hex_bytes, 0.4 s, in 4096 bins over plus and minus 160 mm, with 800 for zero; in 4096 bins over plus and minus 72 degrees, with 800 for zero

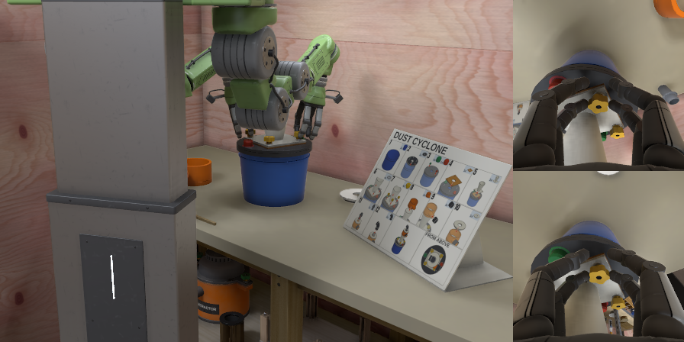R 147 385 1833, -21 98 -3, 17 0 -98, 24, tips 18 -20 146, 18 20 145, -18 22 146, -18 -22 146. L -38 385 1861, 21 98 3, -13 -1 99, 26, tips 18 21 146, 18 -20 146, -18 -22 146, -18 23 146. Base. Camera 594, 0 27 96, 100 0 0

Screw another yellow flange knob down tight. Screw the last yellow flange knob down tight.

7C58B181290B806CF0FFF8008AB7A880071B77E8006EA75A80090974F7C489E81B8FE800C7DFFF80071379880093675F80095574B8006A3743800800800
